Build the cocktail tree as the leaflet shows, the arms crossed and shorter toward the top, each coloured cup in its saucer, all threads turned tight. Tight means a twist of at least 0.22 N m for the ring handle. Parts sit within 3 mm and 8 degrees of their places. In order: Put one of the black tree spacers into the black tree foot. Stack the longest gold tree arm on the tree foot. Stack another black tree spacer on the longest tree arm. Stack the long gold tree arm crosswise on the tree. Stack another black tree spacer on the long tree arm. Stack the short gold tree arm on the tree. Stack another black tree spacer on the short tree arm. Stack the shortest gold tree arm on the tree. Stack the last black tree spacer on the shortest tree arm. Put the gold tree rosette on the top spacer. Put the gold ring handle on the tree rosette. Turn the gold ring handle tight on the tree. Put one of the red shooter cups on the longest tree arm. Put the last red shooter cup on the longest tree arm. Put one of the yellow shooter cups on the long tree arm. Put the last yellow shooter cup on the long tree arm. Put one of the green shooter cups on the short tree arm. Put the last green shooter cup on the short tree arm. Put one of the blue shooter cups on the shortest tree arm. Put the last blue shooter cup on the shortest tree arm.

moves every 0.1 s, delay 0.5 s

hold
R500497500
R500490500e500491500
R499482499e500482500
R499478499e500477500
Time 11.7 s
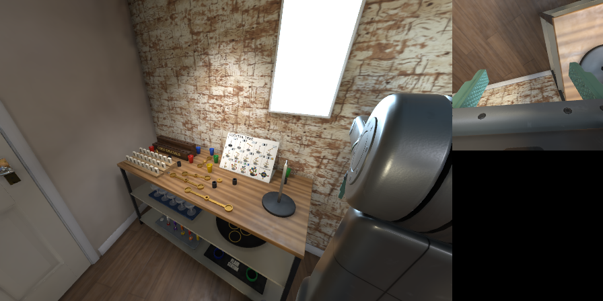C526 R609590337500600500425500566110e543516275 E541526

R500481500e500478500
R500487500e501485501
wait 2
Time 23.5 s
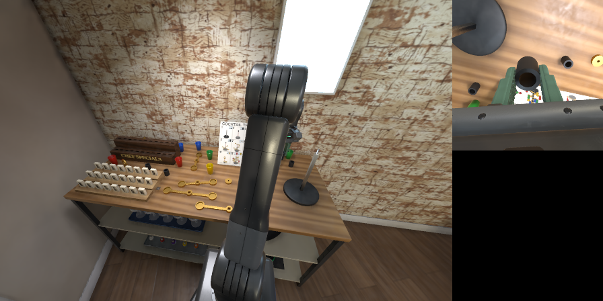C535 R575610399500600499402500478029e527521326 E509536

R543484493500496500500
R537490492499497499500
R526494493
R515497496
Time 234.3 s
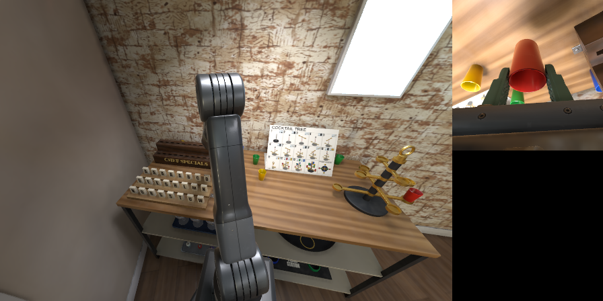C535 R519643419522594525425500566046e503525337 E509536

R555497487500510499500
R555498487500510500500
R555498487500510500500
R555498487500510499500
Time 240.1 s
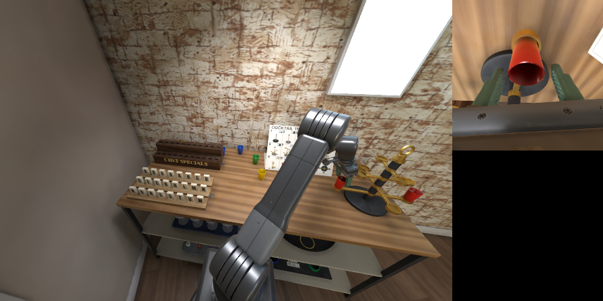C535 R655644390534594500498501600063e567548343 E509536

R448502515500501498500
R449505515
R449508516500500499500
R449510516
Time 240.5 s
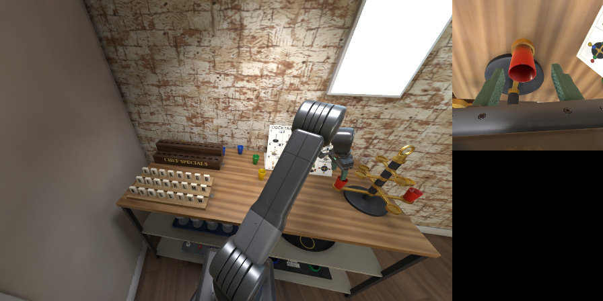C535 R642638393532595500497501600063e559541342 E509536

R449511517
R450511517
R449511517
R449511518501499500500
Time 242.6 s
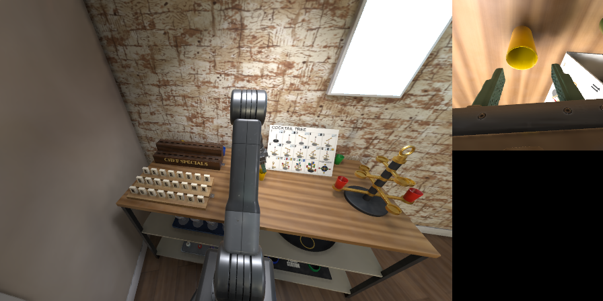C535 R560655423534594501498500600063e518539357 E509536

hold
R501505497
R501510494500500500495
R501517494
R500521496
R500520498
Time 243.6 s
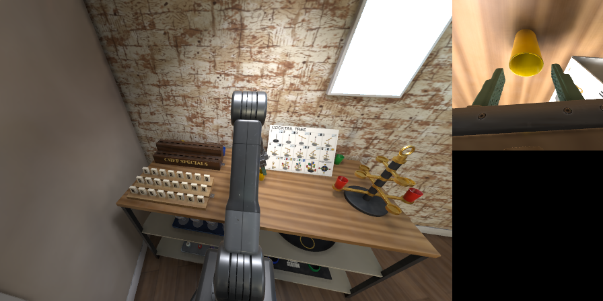C535 R560663421534594500498501600058e519542360 E509536

R500499500500500500483
hold
R500499499
hold
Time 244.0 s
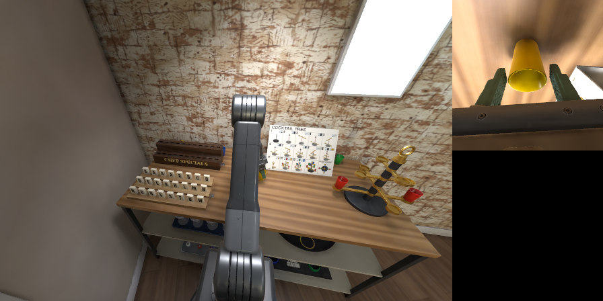C535 R560666421534594501498500600058e520544362 E509536

hold
hold
hold
hold
R500493499
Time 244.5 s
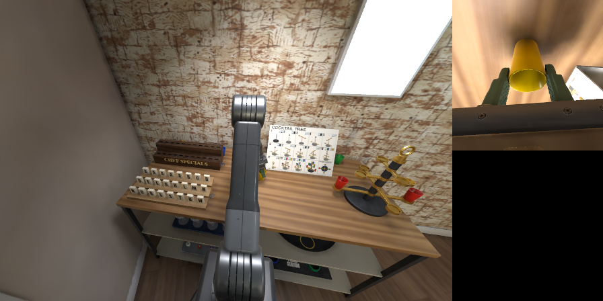C535 R560666421534594500498501600045e520544362 E509536

R501487497
R507482492500498500500
R514481485500496500500
R523483475501494500500
R530485467500493500500
R535486462500492500500
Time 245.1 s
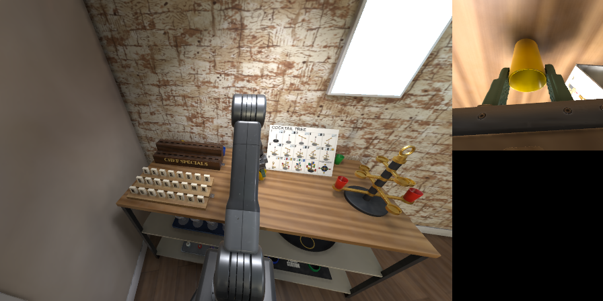C535 R561664420534594500498500600045e519542360 E509536

R537487461500491500500
R537487461500491500500
R536487461500491500500
R537487462500491499500
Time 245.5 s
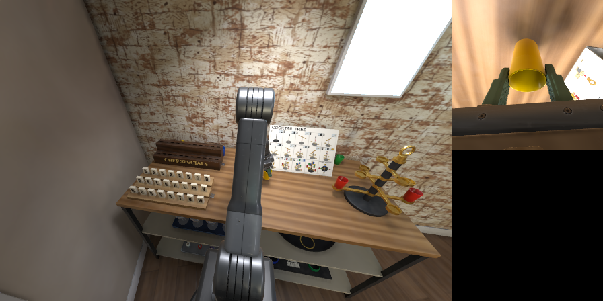C535 R572656409534594504488500599045e524535351 E509536

R539487463499491499500
R540486465499491500500
R541486467500491500500
R543487470500491499500
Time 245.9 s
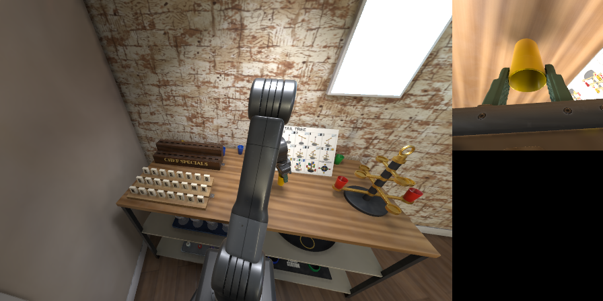C535 R586651394533594509476500597045e532528339 E509536

R545487472500491499500
R546487473500491500500
R547487475500491500500
R548487478499491499500
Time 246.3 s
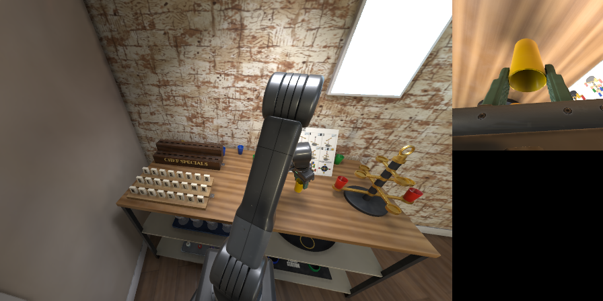C535 R605645378531594513461500592045e538524328 E509536

R549487480499491499500
R549488481500490500500
R550488482500490500500
R550488484500491499500
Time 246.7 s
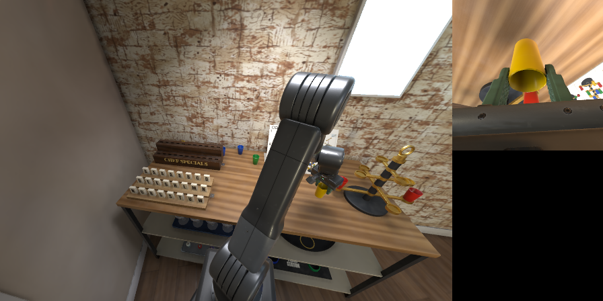C535 R626640367529594518449499586045e547524322 E509536

R550487485500491499500
R550487485500491499500
R550488484500491500500
R548489485500492500500
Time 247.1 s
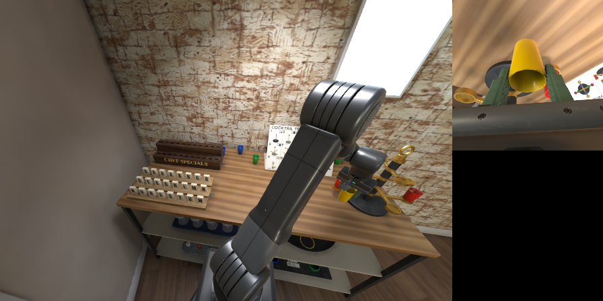C535 R648635359526594521438500578045e558528319 E509536

R544490486500492499500
R535496489500494499500
R524503492500496499500
R513509496
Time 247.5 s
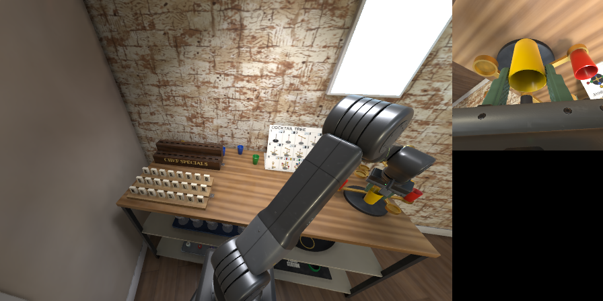C535 R667631354524594524429500570045e571536317 E509536

R505510498501499500500
R501506499
hold
R498499500
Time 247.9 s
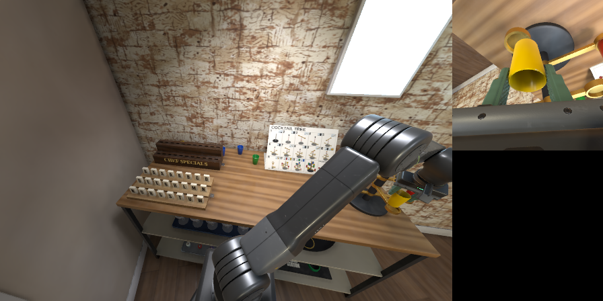C535 R682630349522594526423500563045e583545316 E509536

hold
hold
hold
R498499499
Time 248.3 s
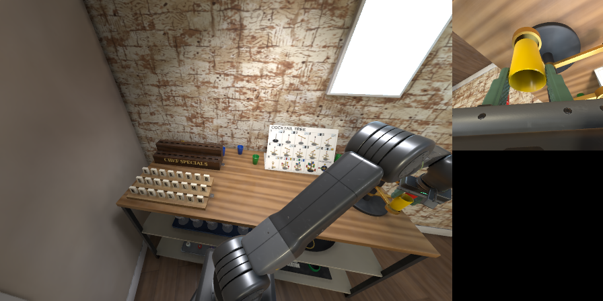C535 R684632348521594527422500562045e585547315 E509536

R498500499
R498501499
R499503499
R499504499
R499504500
R499504500
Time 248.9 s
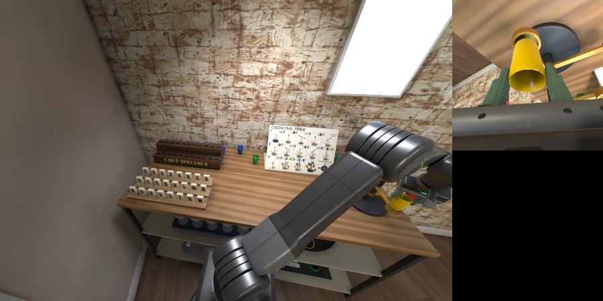C535 R684633348521594527422500563045e585547315 E509536

R499503500
R499502499500499500517
hold
hold
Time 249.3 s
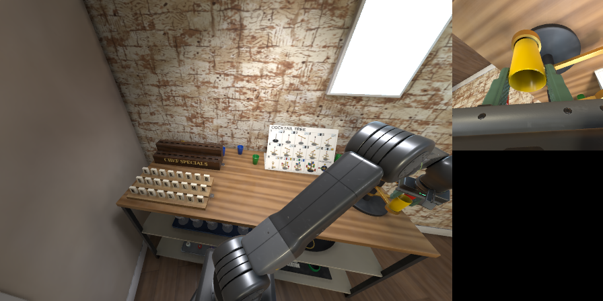C535 R684634348521594527422500563045e585547316 E509536

hold
hold
hold
hold
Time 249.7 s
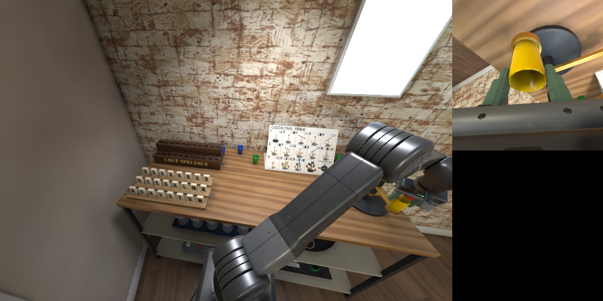C535 R684636348521594527421500562053e585548316 E509536

hold
R498499500
hold
R498499500
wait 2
R499493500
R498486500500500500503
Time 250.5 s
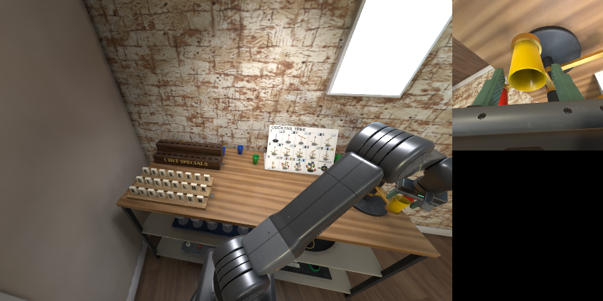C535 R683636349521594527421500562062e585548316 E509536

R495476501500499499500
R490469503500497499500
R480470507501495500500
R471476512501493500503
R462485519500493500500
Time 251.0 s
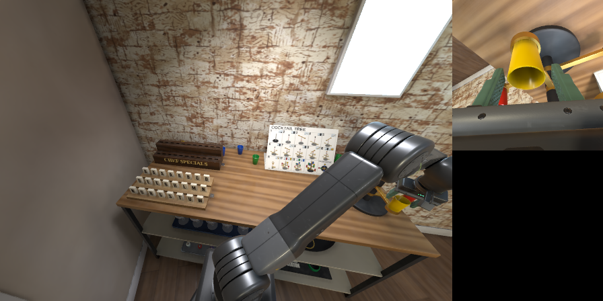C535 R683632349521594527421500562062e584547316 E509536

R456493526499494500500
R453501531
R454505532499498501500
R455508533
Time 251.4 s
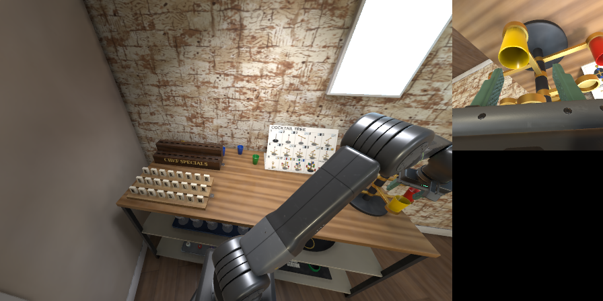C535 R676622352520594529417500556065e577540315 E509536

R456509534
R456509535500499500500
R456510535
R457511535500498501500
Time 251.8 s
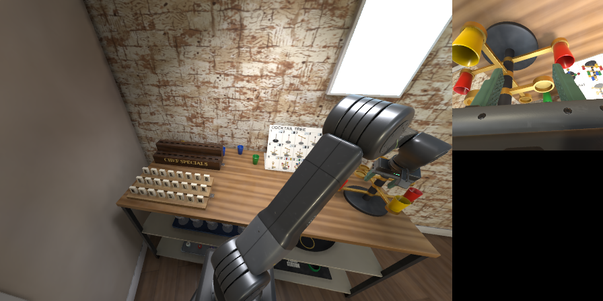C535 R655622366517594529414500551065e565532318 E509536

R458511536500498501500
R458511536500498500500
R457511536500497500500
R458511536500496500500
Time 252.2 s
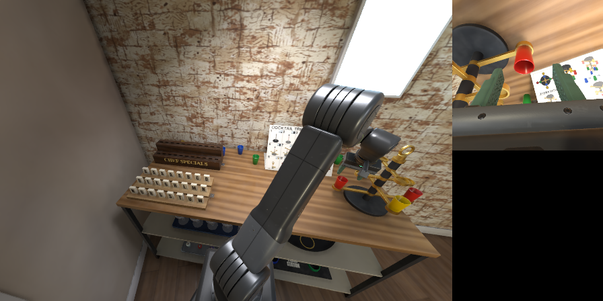C535 R638626380517594529414500550065e555529323 E509536

R459511537500497500500
R458511537500497500500
R458510536500497500500
R462509533500496500500
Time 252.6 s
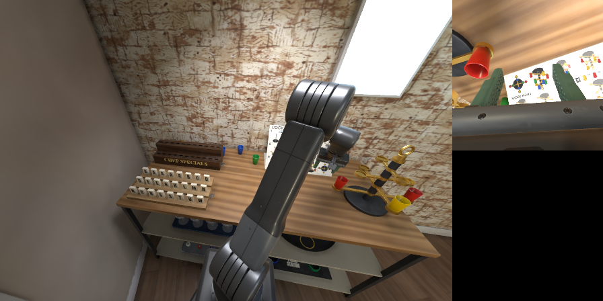C535 R619632397516594529412500547065e548528329 E509536

R468508528
R477506520501498501500
R485503512
R493501505500499500500
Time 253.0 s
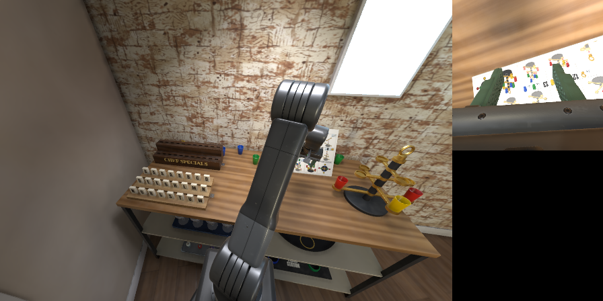C535 R603636411515595529410501543065e542530337 E509536

hold
hold
hold
hold
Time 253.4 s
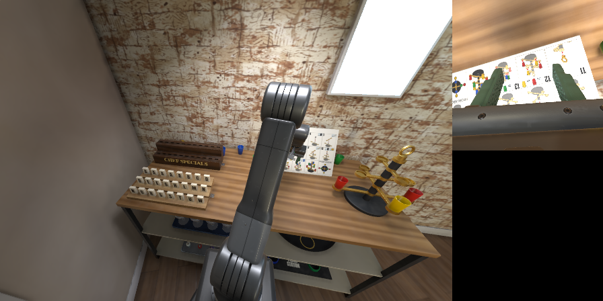C535 R593639421513595530408500540065e538532342 E509536

hold
hold
R500499499
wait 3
B500502500
B500509500
B500521500
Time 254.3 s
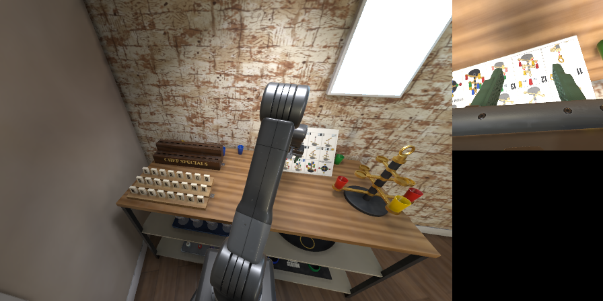C535 R593639421513595530408500540065e538532343 E509536

R497499499 B501532500
B501542500
B501550500
B501557500
B501562500
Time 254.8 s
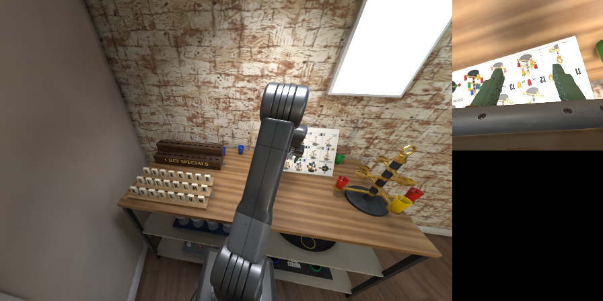C535 R592640421513595530408500540065e539532343 E509536

B501566500
B501568500
B501567500
B501565500
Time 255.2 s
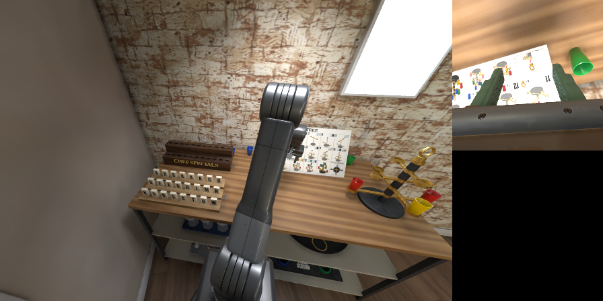C535 R592640421513595530408500540065e537532343 E509536

B501561500
B501556500
B501548500
B501539500
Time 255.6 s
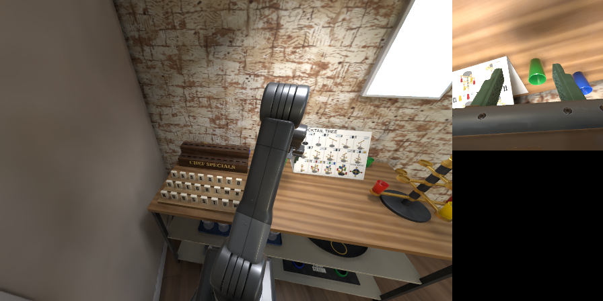C535 R593640421513595530408500540065e538532343 E509536

B500529500
B500519500
B500509500
hold
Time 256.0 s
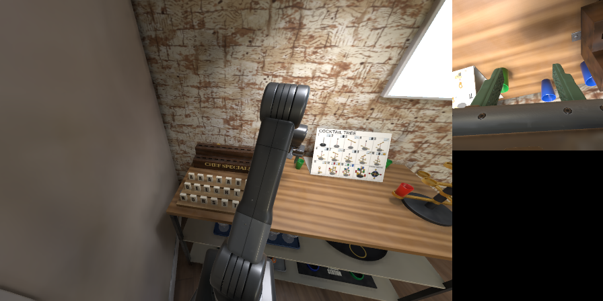C535 R593639421513595530408500540065e539532343 E509536

hold
hold
hold
hold
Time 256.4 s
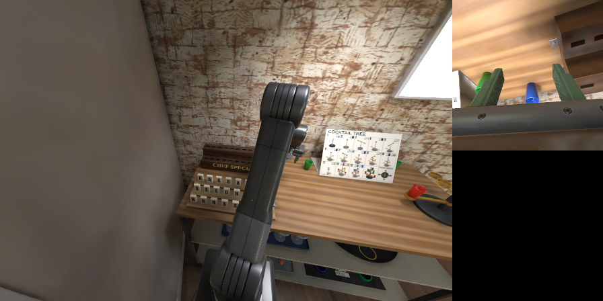C535 R593639421513595530408500540065e539532343 E509536

R495499503
R489498509
R479497517500499500500
R470496525500498500500
R463495532500497500500
